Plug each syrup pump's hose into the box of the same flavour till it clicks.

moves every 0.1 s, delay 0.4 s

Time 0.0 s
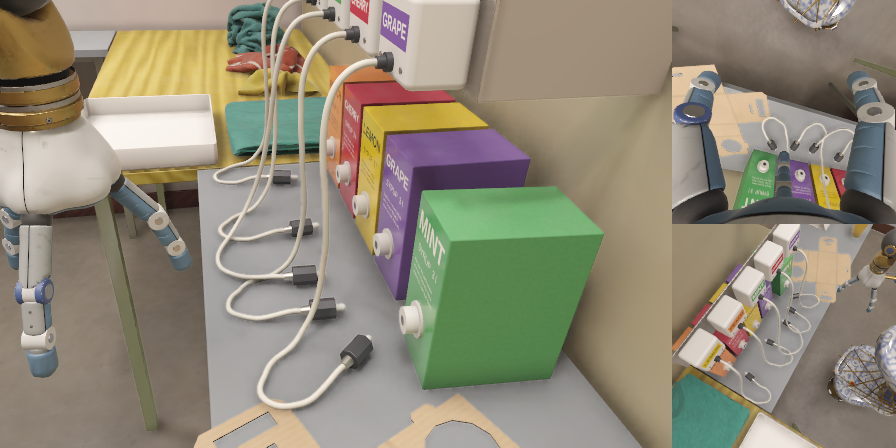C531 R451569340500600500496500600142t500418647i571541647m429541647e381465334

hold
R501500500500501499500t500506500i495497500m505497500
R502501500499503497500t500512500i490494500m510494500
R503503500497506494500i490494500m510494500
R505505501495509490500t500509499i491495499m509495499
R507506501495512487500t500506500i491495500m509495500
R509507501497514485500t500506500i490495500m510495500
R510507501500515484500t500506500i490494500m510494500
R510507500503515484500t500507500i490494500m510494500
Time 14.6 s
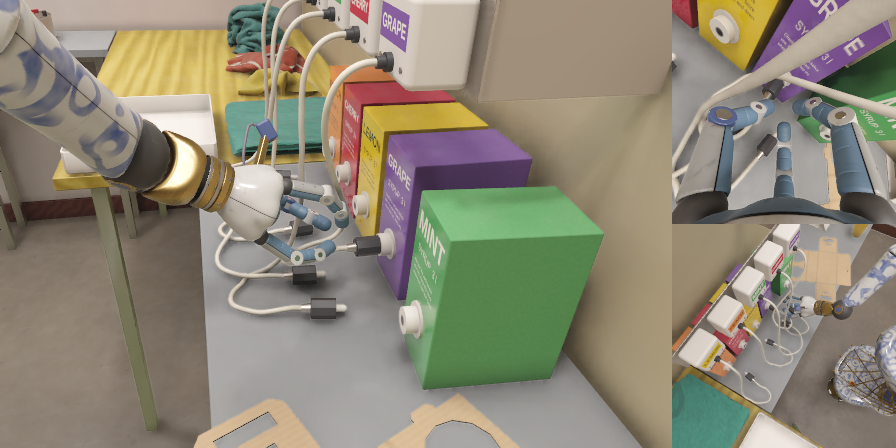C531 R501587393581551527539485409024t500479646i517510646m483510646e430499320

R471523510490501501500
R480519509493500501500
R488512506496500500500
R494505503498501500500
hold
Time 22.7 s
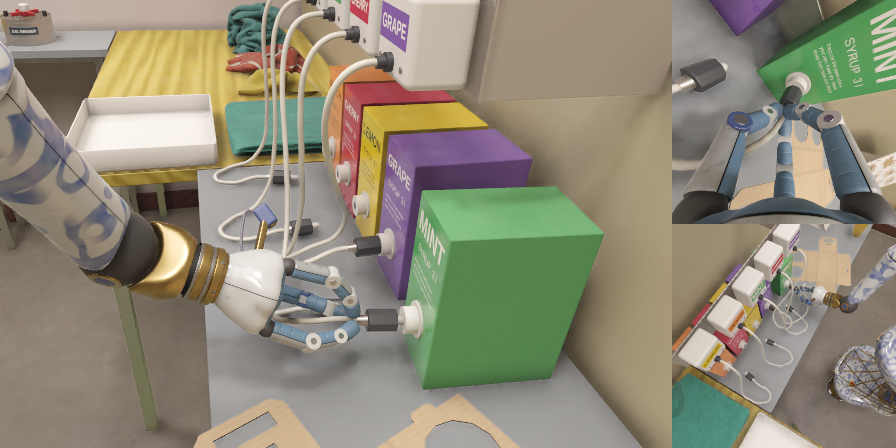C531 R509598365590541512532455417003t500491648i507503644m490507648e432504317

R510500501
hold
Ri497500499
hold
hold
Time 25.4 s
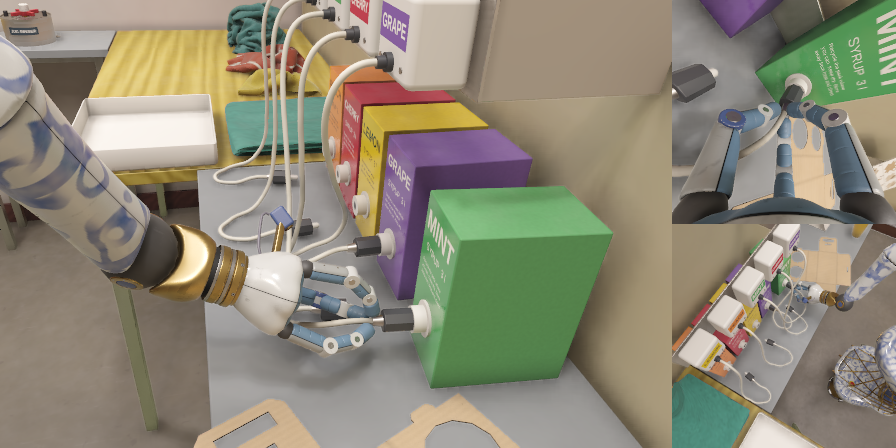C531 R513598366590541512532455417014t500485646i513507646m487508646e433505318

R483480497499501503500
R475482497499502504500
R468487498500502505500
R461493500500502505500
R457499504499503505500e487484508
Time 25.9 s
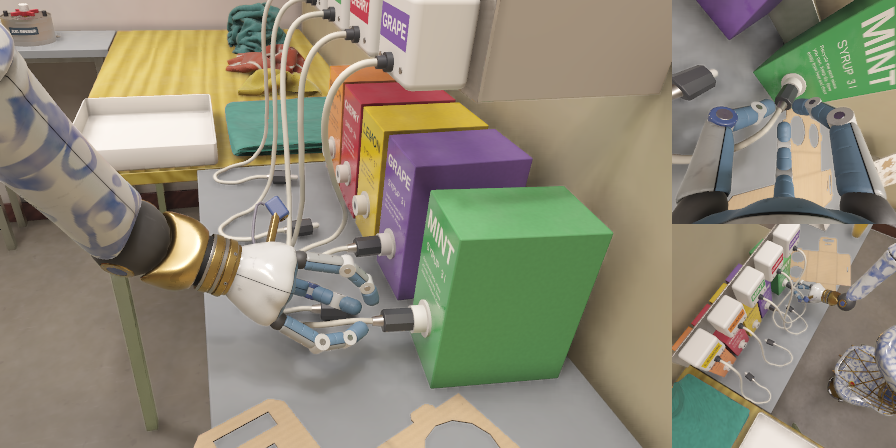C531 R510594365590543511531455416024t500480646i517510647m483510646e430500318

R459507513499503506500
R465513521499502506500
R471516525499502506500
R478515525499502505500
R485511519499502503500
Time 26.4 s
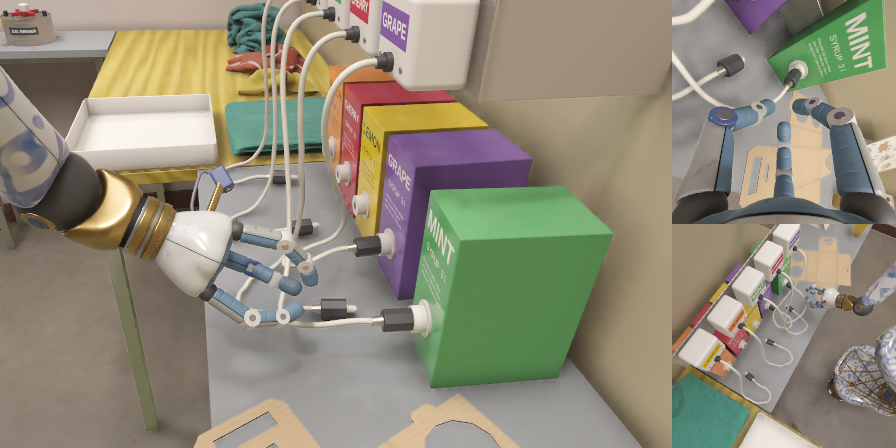C531 R492589365586550507532457416024t500480646i517510647m483510646e421488321

R492507511500501502500
R496503504
hold
hold
hold
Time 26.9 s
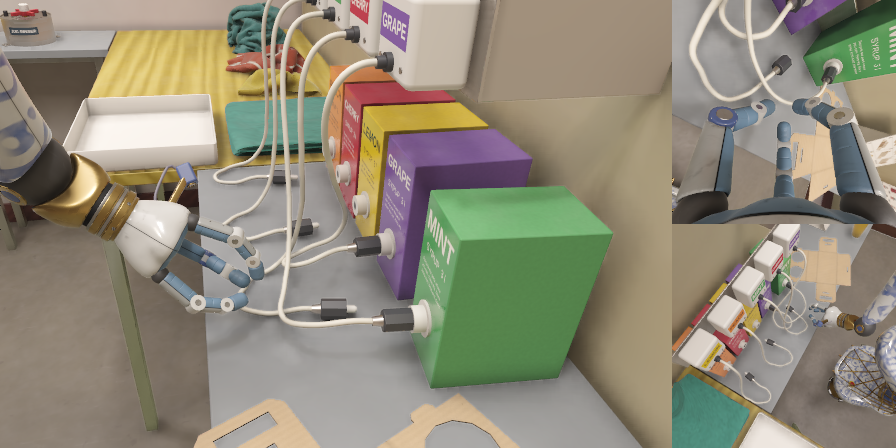C531 R477596377581558504533459415024t500480646i517510647m483510646e424491332

R502503503500502500500
R504508507500504500500
R506514511500507500500
R506518513500508500500
R505515512500507500500
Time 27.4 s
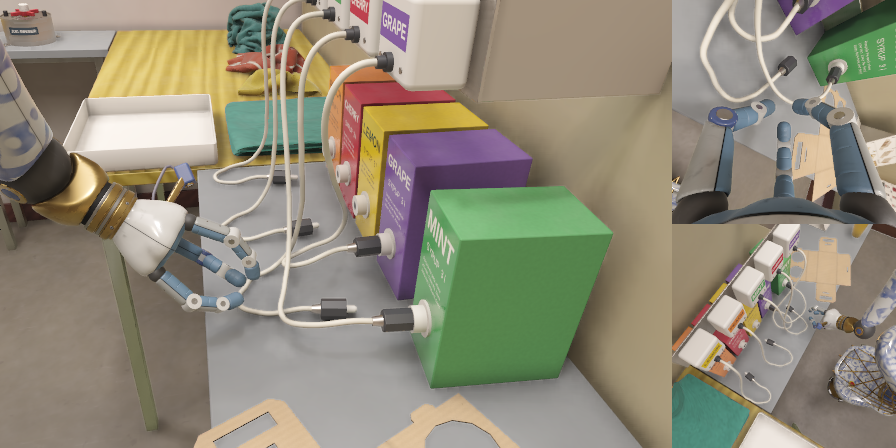C531 R476597378581559503533460415024t500480646i517510647m483510646e425491333

R503510508500505500500
R501505504
hold
hold
R501505499
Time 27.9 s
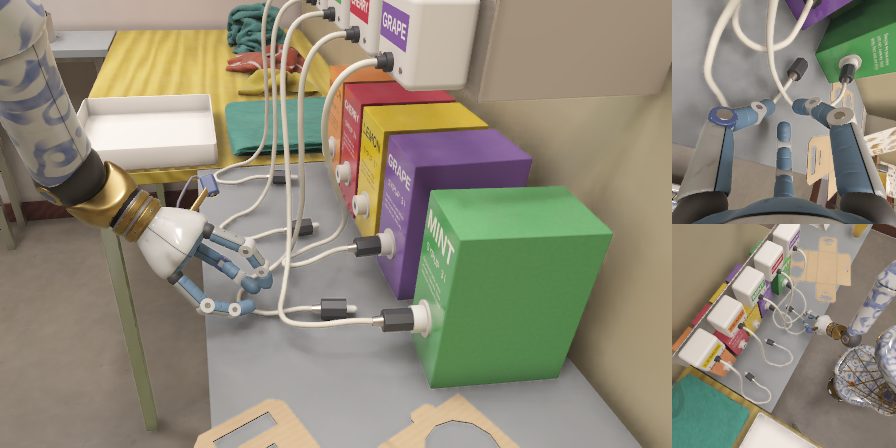C531 R479605384580559493522460411024t500480646i517510647m483510646e431500341

R503510498e507511499
R504512498
R504511499t500502500i497498499m502499500
R502507500t500504500i495497499m504498500
R501503500t500504500
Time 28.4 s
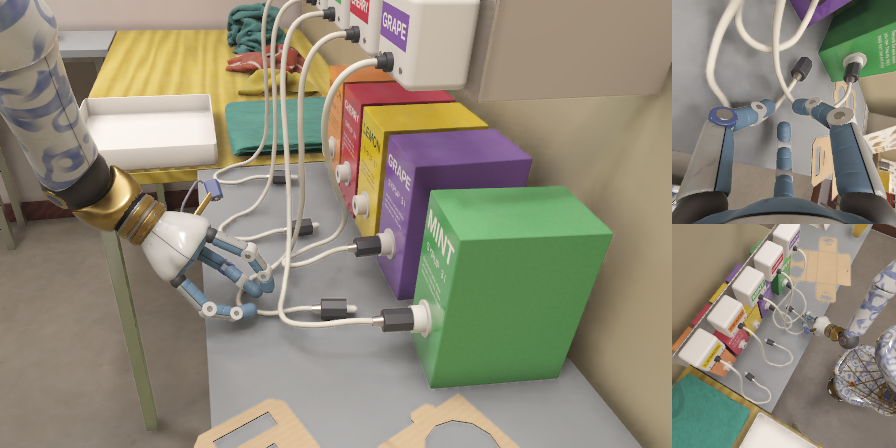C531 R480607384580559492521460411024t500480646i517510647m483510646e432503342

R500502499t500504500i496498500m504498500
R500503499500499500500t500504500i496498500m504498500
Rm504497500
Rt500503501i496498500m504497500
Rt500503501i496498500m504497500
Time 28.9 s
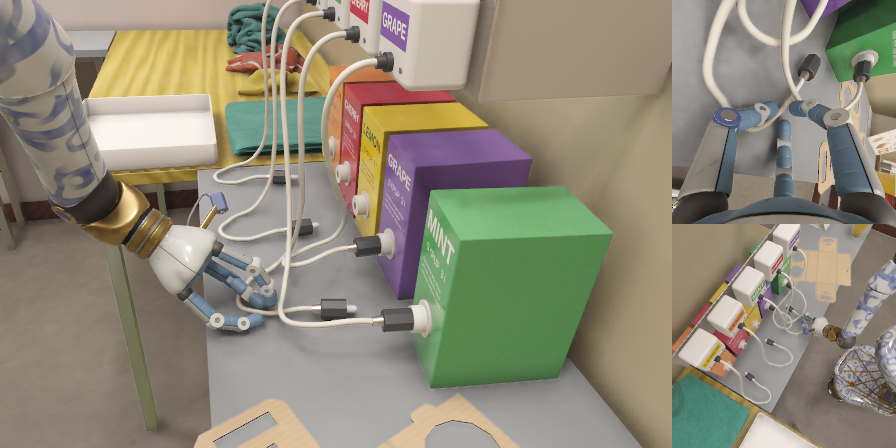C531 R481611384581559493521460411016t500484646i513507646m486508646e435507342

Rt500503501i496498500m504497500
Rt500504500i496498500m505496499
R500500500t500505500i496498500m506495499
R495500499500498500500t500506500i496498500m504496499
R489499497500496500500t500501499i495497499m502497498
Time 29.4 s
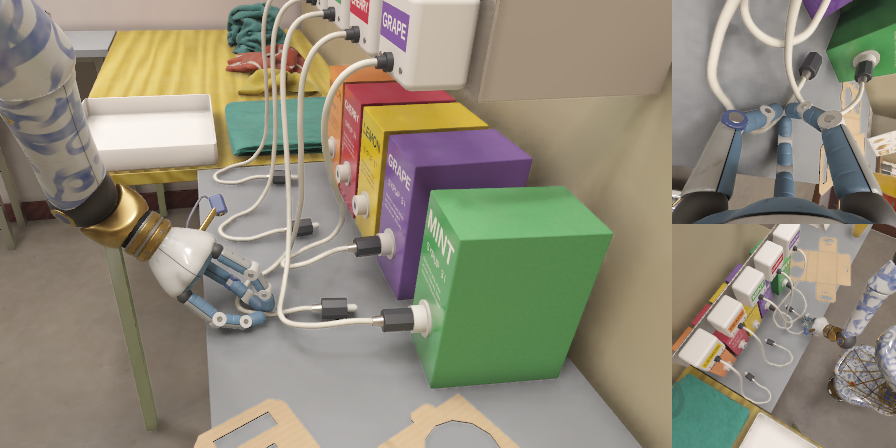C531 R481612384581559493522460411005t500490646i508505647m490507647e435507342

R483499495500495500500i494496499
R479498495500493500500t500506497i496497497m507493496
R477497494500492500500t500511495i492495494m512491493
R478497494500493500500t500513495i490494493m514490492
R481498496500494501500i490494493m514490492
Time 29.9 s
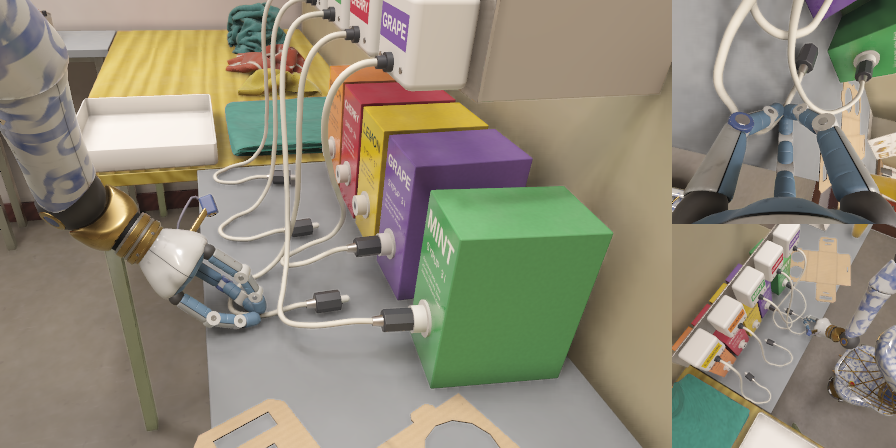C531 R478611383581559497525460412002t500491648i505503648m491508649e435507342

R487499497500496500500m514489491
R493499498500498500500t500512494i490493493
Rm515489491e501501497
Ri489493493
Rm515488490
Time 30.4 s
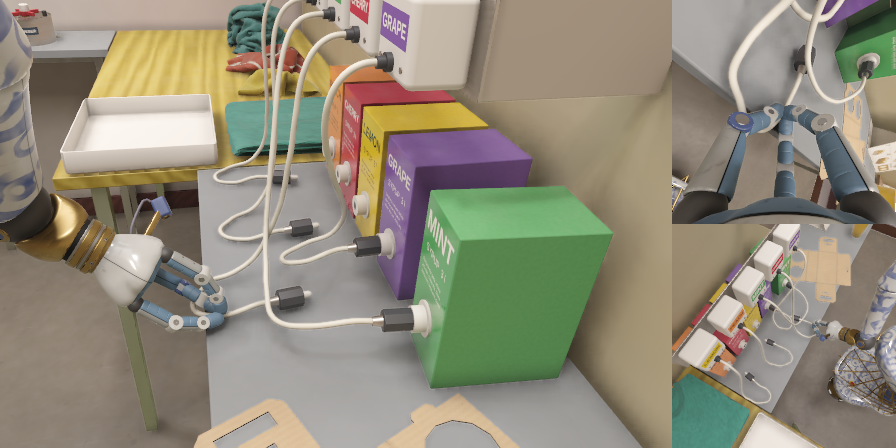C531 R466610381580559507537460416000t500492648i504503647m492508649e433503339

Rt500513494i489492492m516488490
Rt500510494i491494493m513490491
Rt500502497i499499497m505494495
Rt500494498i508504499m496499497
Rt500492499i510505500m494501498
Rt500492499m494502498
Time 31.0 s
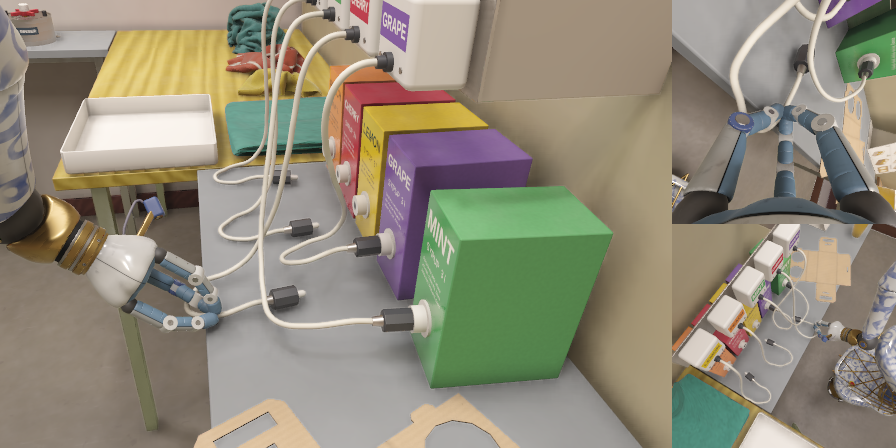C531 R465610381580559508537460416000t500492648i504503647m492507649e433503338

Rt500494500m495502500
Rt500498500i503501501m498501500
hold
Rt500501500
hold
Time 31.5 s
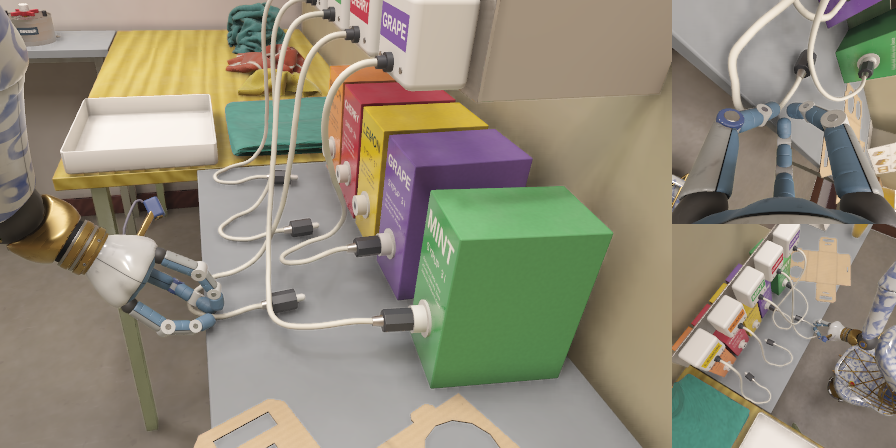C531 R465610381580559508537460416013t500485646i512507646m487507646e433503338

R502500500500499500500
R504500501500496500500
R509500502500493500500m500500501
R515501503500489500500
R518501502500486500500
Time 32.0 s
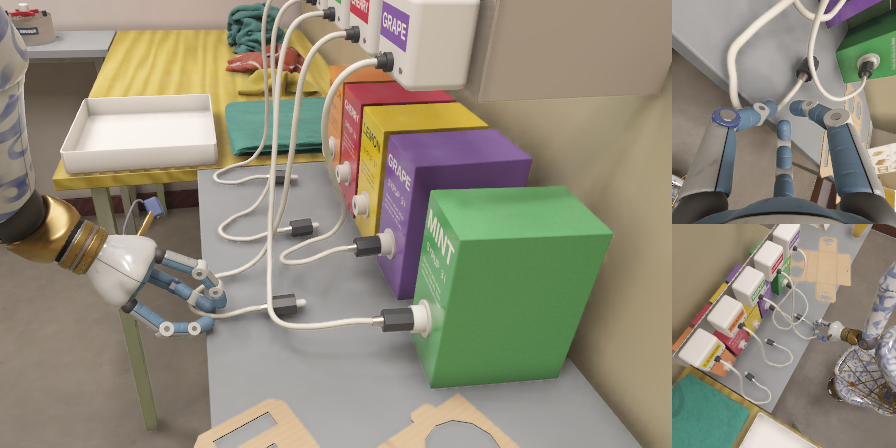C531 R465610381580559508538460416017t500483646i514508647m485508646e433503338

R518501502500485500500
R515501502500488500500
R510500502500492500500
R506500500500495500500
R502500500
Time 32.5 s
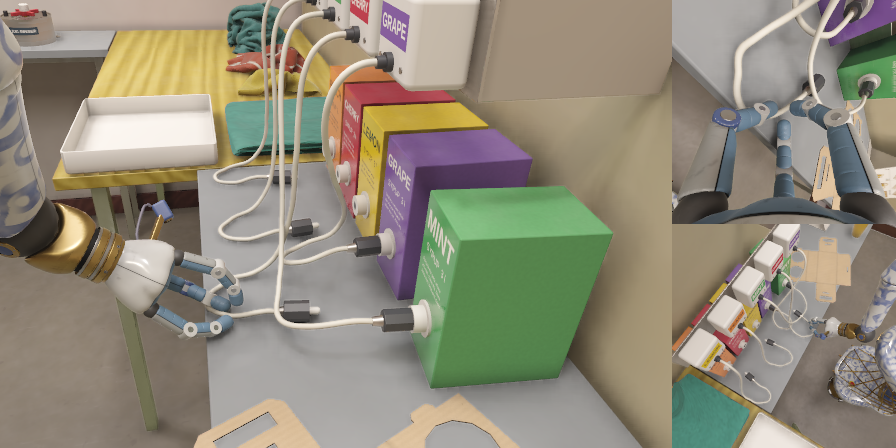C531 R471611382578559520550460424017t500483646i514508647m485509647e433502333

hold
Rt500500501
Rt500499501i499500500m501499500
R500500501500501500500t500501500i498499499m503499499
R500500503500503500500t500504498i493496497m508496497
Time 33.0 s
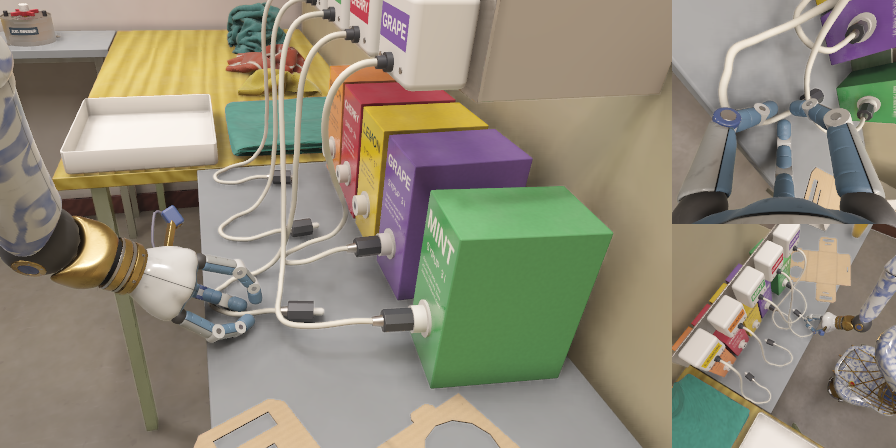C531 R476611383575559531560459431017t500483646i514508647m485508647e432501327

R500500507500506500500t500509496i488493494m513493493
R500500512500509500500t500512494i485491491m516491490
R500500516500513500500t500509496i489494494m512492493
R499500518500515500500t500506498i494497497m509493495
R499500518500515500500t500504499i496498498m507494496
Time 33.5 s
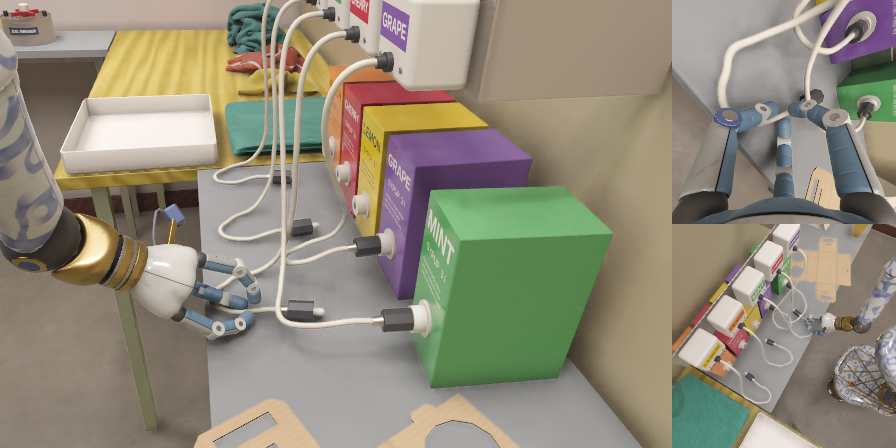C531 R476611384576559528558459429010t500486646i511506645m489507646e432501329

R499500516500513500500t500503499i497499499m506495497
R499500512500510500500t500502499i499500500m504496497
R499500508500507500500t500501500i501501501m502497498e501507510
R499500504t500500501i502502501m501497499
Rt500500501i503502502m500498500
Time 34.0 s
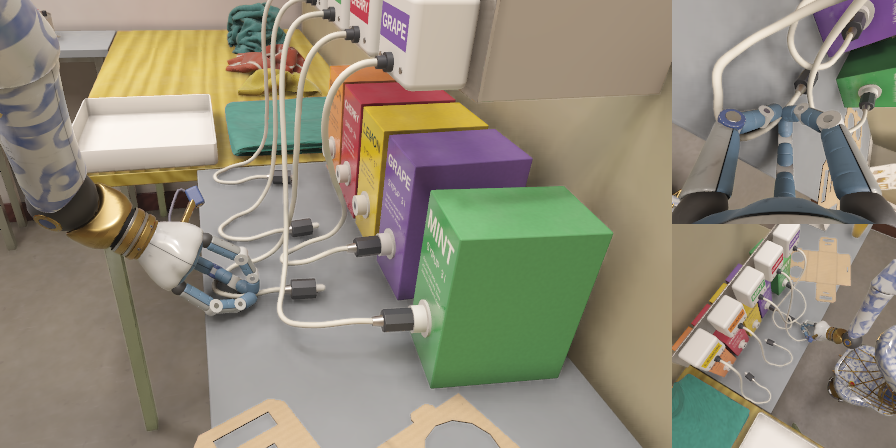C531 R477611392580559509539460417001t500489645i505502643m492506645e433504343

hold
R500500500
Ri501501501
Rt500499500i502501501m500499500
R501499500t500498500i504503501m497500500
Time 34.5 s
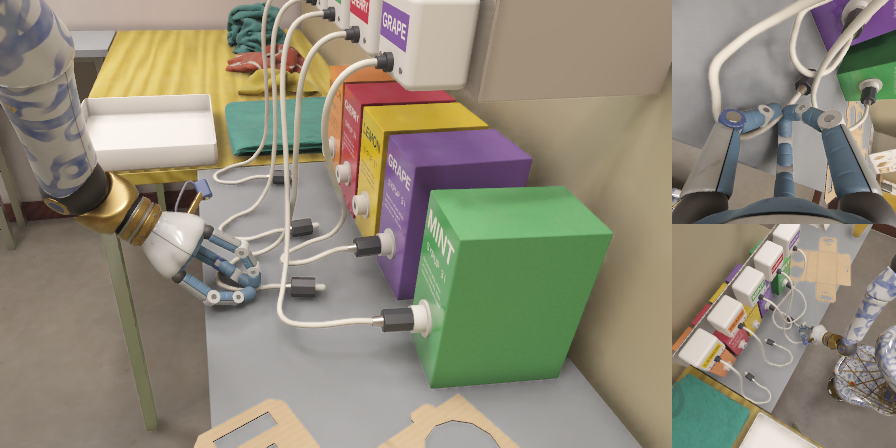C531 R476611395581559503532460414004t500488646i507504644m491506646e434507348

Rt500496500i506504501m495502500
R501500500t500496500i506504501m494502500
R503500500500501500500m496502501
R506500500
R509500500t500498501
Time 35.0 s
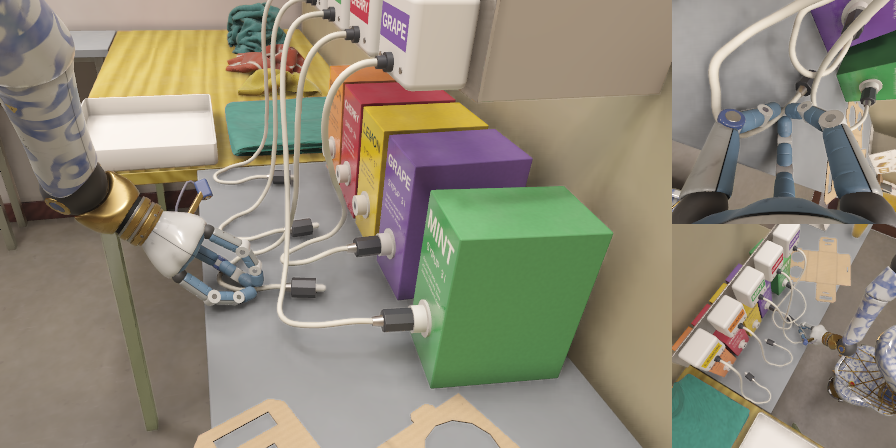C531 R476611395581559503532460414008t500487646i510506646m490506646e434507348

R511500499500501500500t500498501
R512500499t500498501
R512500500500501499500
R511500500500501500500t500497501
R510500500500501500500
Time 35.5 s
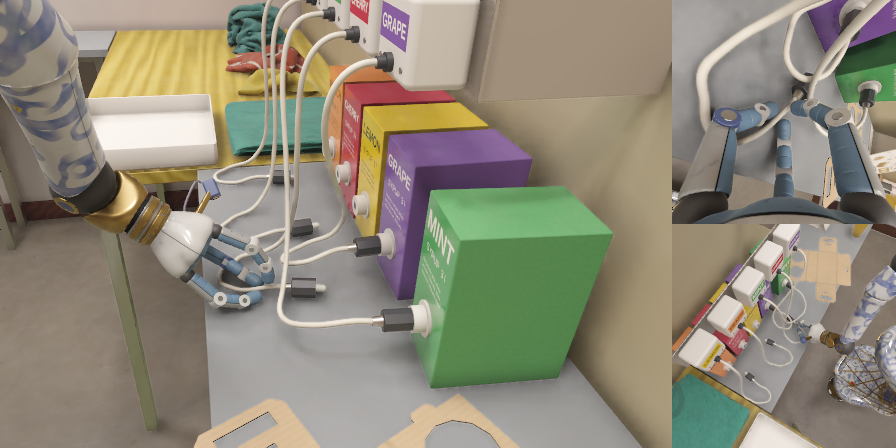C531 R479611395581559502531460414017t500484646i515509646m486508647e434507348

R507500500t500497502
hold
hold
hold
Rt500499501m501499500
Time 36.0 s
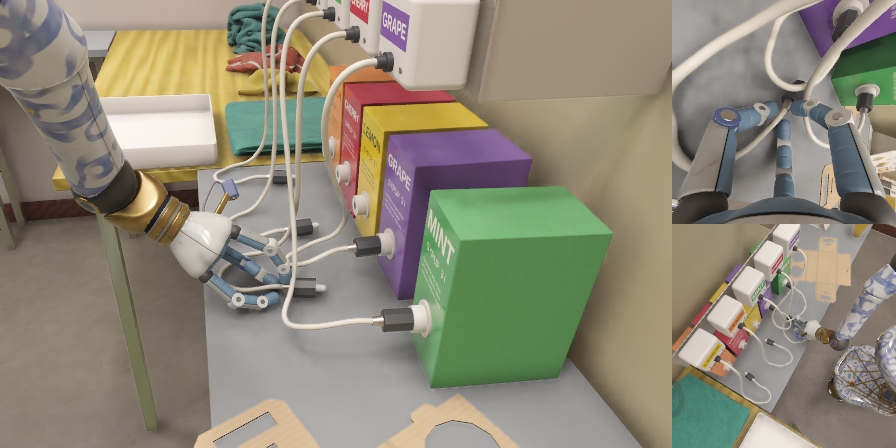C531 R485611395581559500529460413018t500483646i515509646m486509647e434508347

R502501500t500505500i496498500m504497500
R503501500
R503501500t500505500m505497500
R503501501t500505500m505497500
Rt500506500i501500500m505497500
Rt500506499m506497499
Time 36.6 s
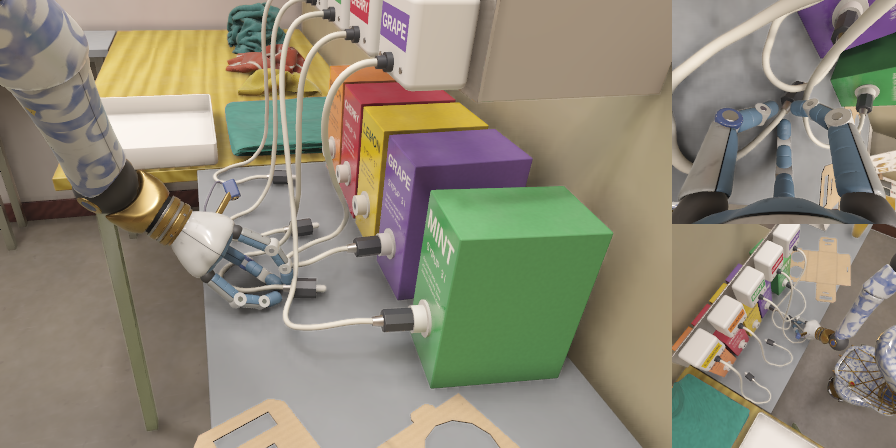C531 R486611395581559500529460413015t500485647i514508646m486508647e435508347

Rt500508499m502499499
Rt500508496i493495497m509494495
Rt500510494i489493495m512492493
R499500500
R494499500t500509495i491495496m511492494
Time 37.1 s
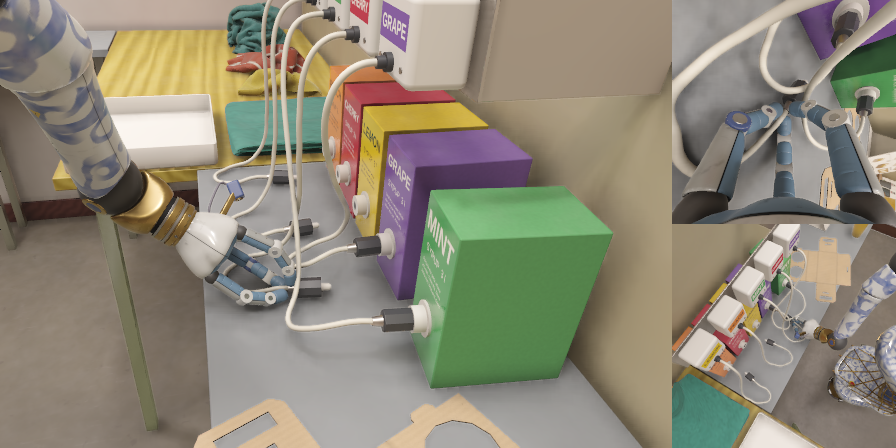C531 R487611395581559500529460413008t500490648i513508647m491506648e435508347

R488498500t500509496
R480496499
R474494499
R477494500
R485496500i494497497e498497501
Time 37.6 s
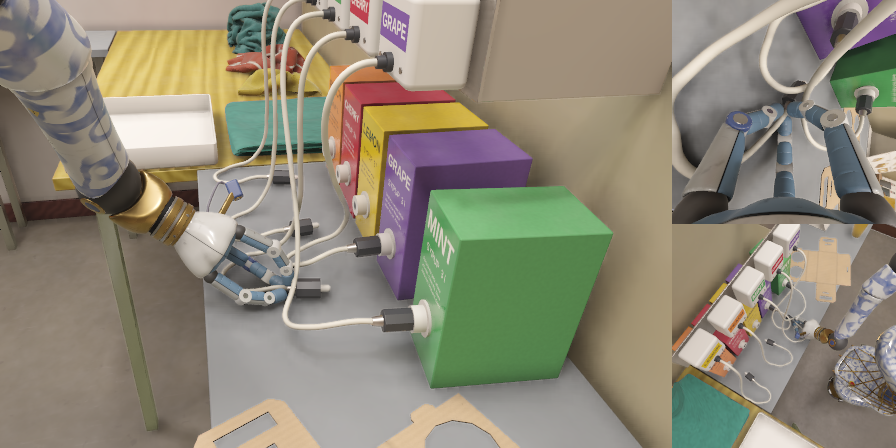C531 R486611395581558500529460413006t500491648i511506646m491506648e435508347

R493498500
hold
hold
hold
R495496500501500500500
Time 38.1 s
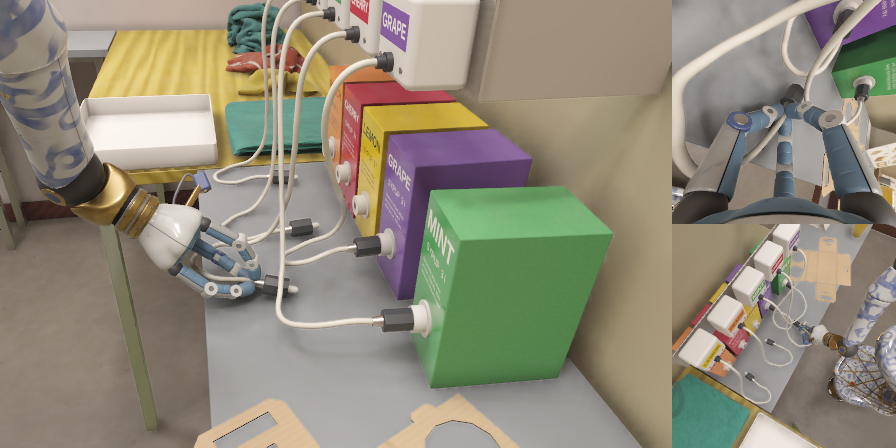C531 R475609395581559500529460413004t500491648i509505646m491507648e432505349

R489492503503499499500
R485484509506497498500
R486476517509496497500
R493471526511495496500
R503472534512495496500
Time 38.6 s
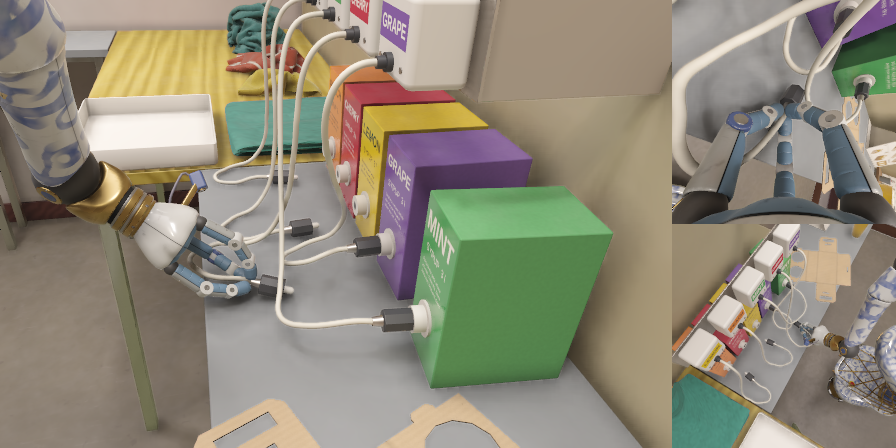C531 R474608395581559500529460413004t500491648i509505646m491507648e432504349

R513479540513494496500t500511495i493496496m513491493e502502499
R519488543513494496500t500512494i491495495m515490492e509513501
R524496543513494496500t500513493i490495494m516490491
R525500543512494496500i490494494m517489490
R522502540511495496500t500514492i489494493m518488489
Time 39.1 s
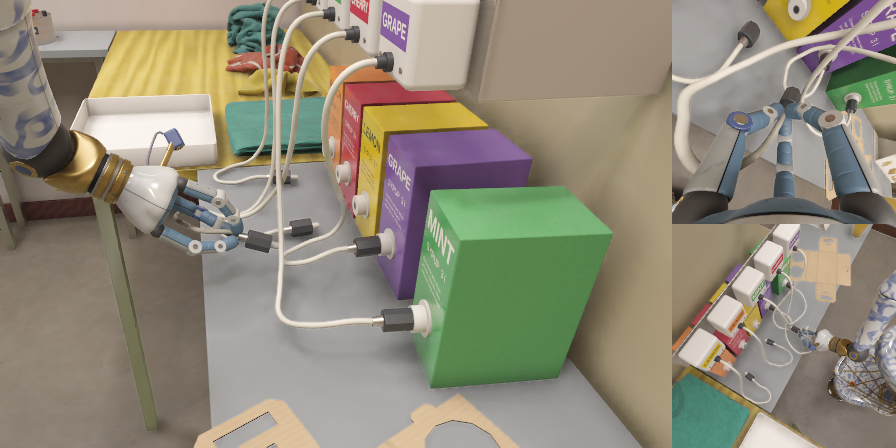C531 R470595407584552516534474410004t500491648i509505645m491507648e428498348

R517504537510495497500t500515491i488493492m519488488
R511507534t500516491i487493492m520487487
R507509531502498499500
R503511530i487493492
R501511528i488493492
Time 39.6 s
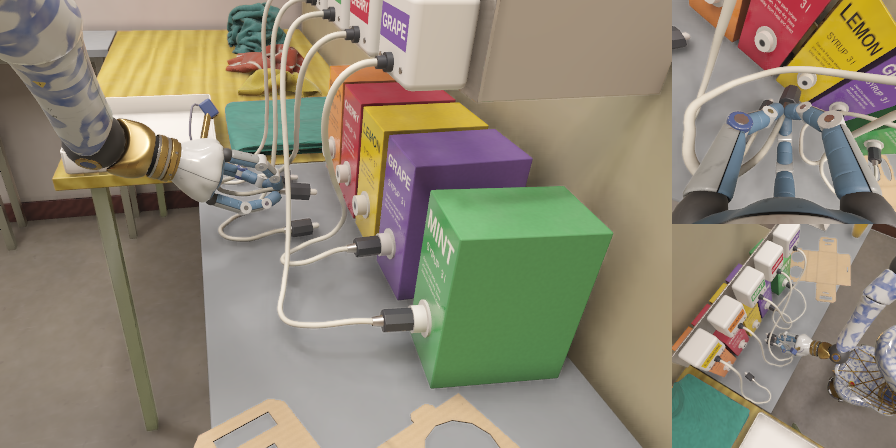C531 R482592431585540534541491409003t500491648i508504645m491507648e433508352

R501509522t500512494i492496496m515490492
R500506514t500509495i496498498m511493494
R500503507
R499501502500500500500
Rt500511495i494497497m513492493
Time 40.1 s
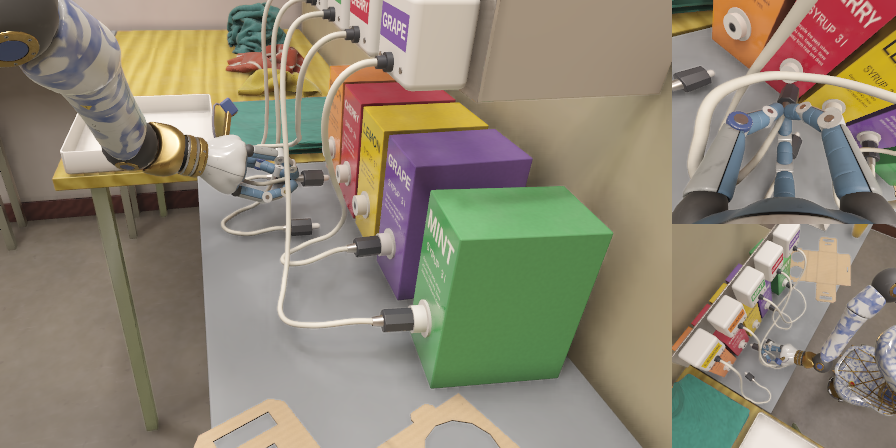C531 R486597448584537539544495410003t500491648i507504645m491506648e434519363

R500499500t500510496i495498498m511493494
Rt500510495
hold
hold
R502499499
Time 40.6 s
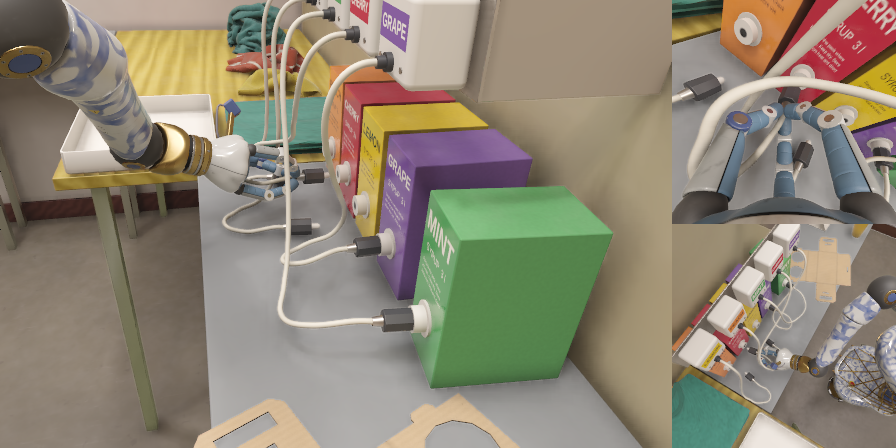C531 R486598452584537539544495410004t500490648i508504645m491506648e434522366

R506498499
R509498500
R509498501
R507500502
R506501504
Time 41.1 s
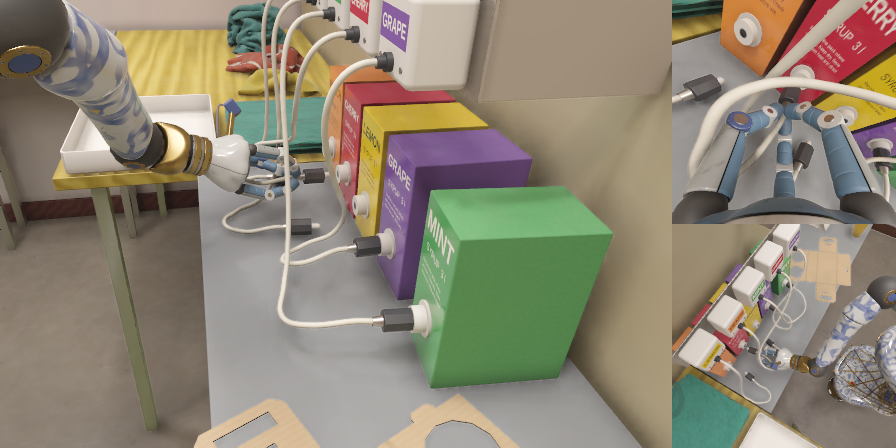C531 R486598452584537539544495410004t500491648i508504645m491506648e434521366

R506501505
R507501504i496498498
R508501504
R509500503
R510500502
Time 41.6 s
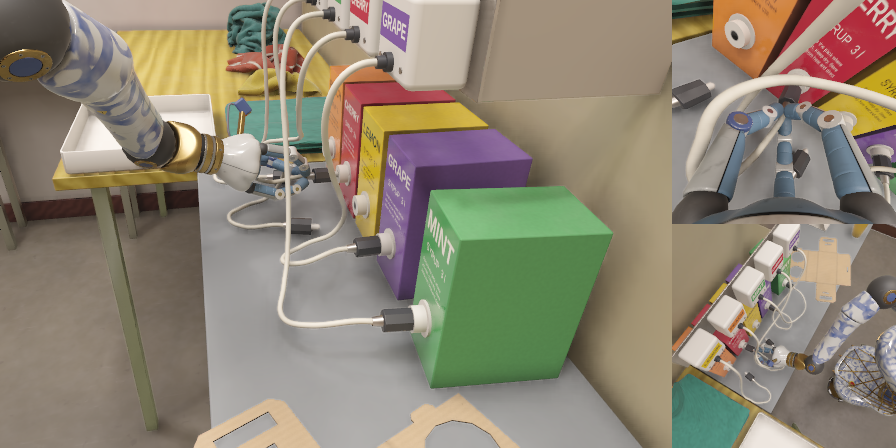C531 R490598453584537539544495410004t500491648i508504645m491506648e434522366

R512500501
R512500501
hold
Rt500509496
hold
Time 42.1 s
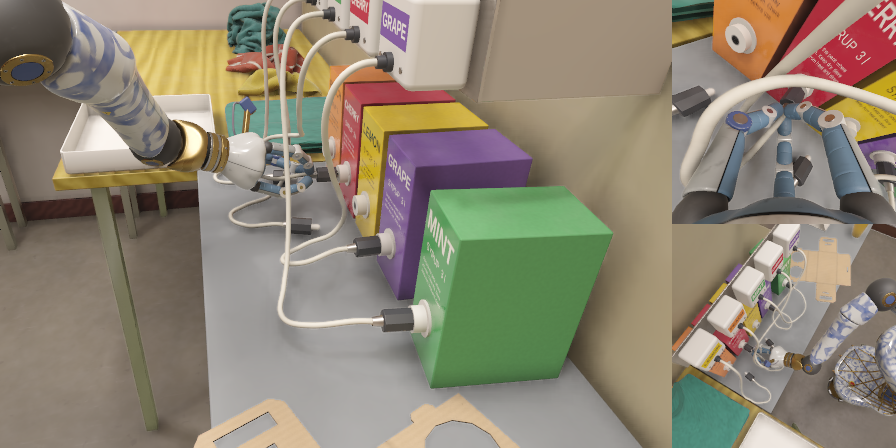C531 R492598455584537539544495410004t500491648i508504645m491506648e434523367

hold
R505500500
R503500500
R500500500
R498500499e502502498
hold
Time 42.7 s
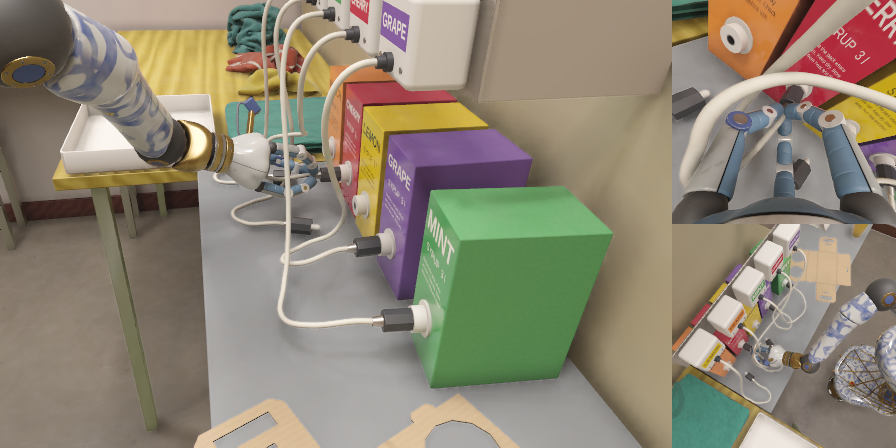C531 R494598455584537539544495410004t500491648i508504645m491506648e434524367

hold
hold
hold
R499499500
hold
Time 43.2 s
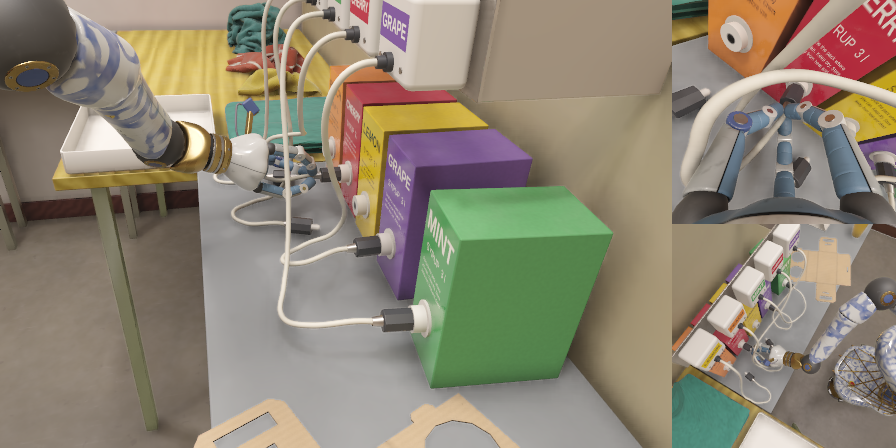C531 R493599454584537539544495410004t500491648i508504645m491506648e435524366

Ri495497498
Ri495498498
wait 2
Ri496498498
R500499500t500504497i499500499m506496496
Rt500495498i505503501m497500498
Rt500490499i509505502m492503499
Rt500490499i510506502m492504499
Rt500491500i506504501m493504500
R500494500498501500500t500494499m497502500
R499488499496502501500
R496481492494503502500
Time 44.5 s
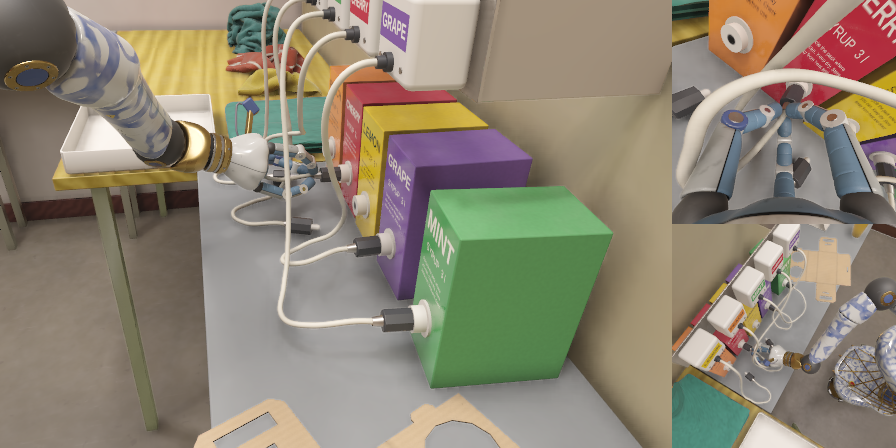C531 R493598454584537539544495410010t500487647i511506646m488507647e435524366

R494476485493504503500t500499500
R489476479491504503500t500500501
R482480476489505504500t500501501
R471487477488506504500t500499500i498499499m502499499
R461494480487506504500t500505498i491495496m509495496
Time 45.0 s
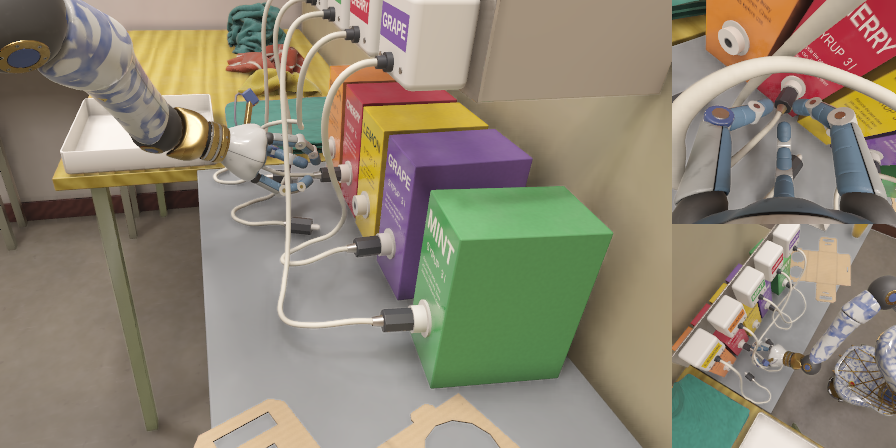C531 R492594453585540535542491410026t500477646i517510647m482510647e433519366

R460503482486507504500t500510496i485491493m515491493e488490510
R468513484486507505500t500501500i500500501m500500501
R486527489487507505500t500503500i499499500m501499500
R503536493489507503500t500496503i510506504m491506504
R516534498494506502500m494504502
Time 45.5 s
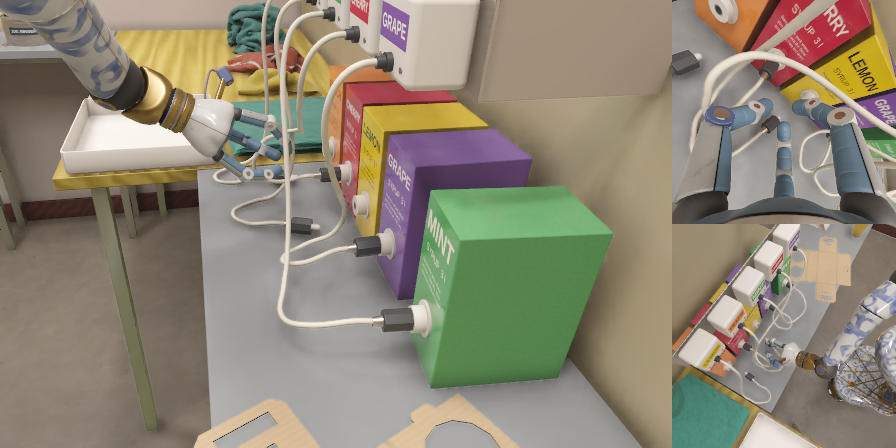C531 R479585441584551519535476410023t500478646i515509646m484509646e426504365

R522526500498504501500
R519516500500503500500
R513509500500502500500
R506504500
R502501500
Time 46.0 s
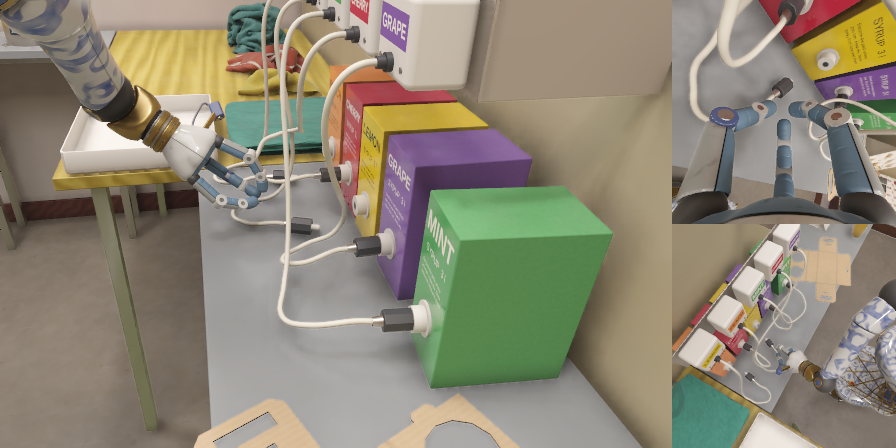C531 R475599436581559498526460412019t500481646i514508646m486509646e426512373

hold
hold
R501503500
R503507500
R504510500
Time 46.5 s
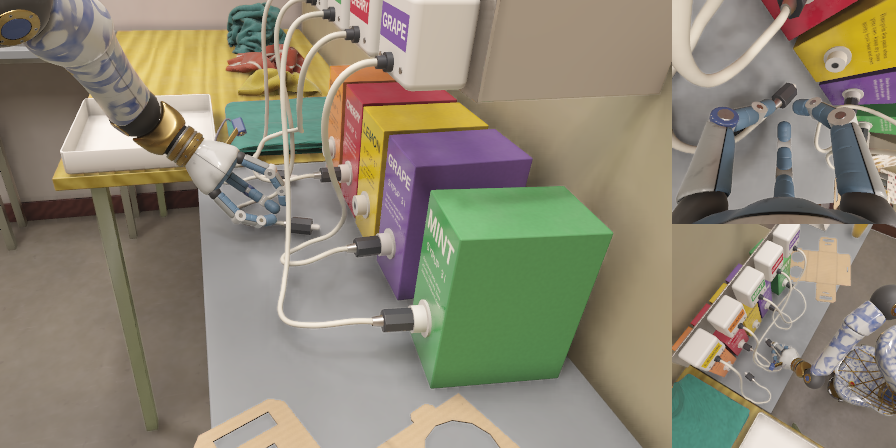C531 R481605436581559495524459412023t500480647i517510646m483510646e428517375

R505512500
R505510500
R504508500t500504499i498499500m502499500
R501505500t500506499i496498500m504498500
R500503500t500505500i500500501
Rt500504500i500500499m504497500
